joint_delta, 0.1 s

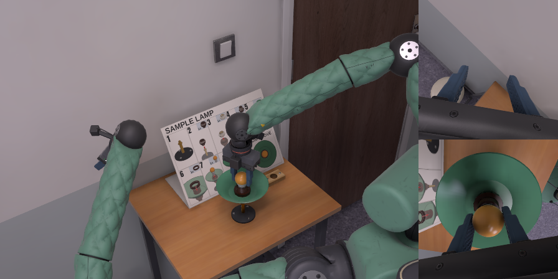R joints 133 -8 -110 99 -46 63 128, 515 335 165, -1 1 -100, -64 -77 0, 43. L joints -35 81 68 119 -123 100 -113, 561 754 285, 49 51 -71, 81 -56 15, 63. Torso joints 471. Camera -622 494 1220, 79 -5 -61, -11 -99 -7

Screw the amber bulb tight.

R559474451502575455743490 L500499500500500499500500 T501
